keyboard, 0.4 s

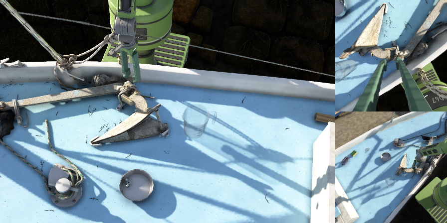R -96 1544 1163, 5 100 -4, -81 6 59, 36. Camera 1747, 4 85 53, 100 -5 0

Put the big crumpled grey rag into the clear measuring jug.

> a45 f7 w20 i2 e15 j6
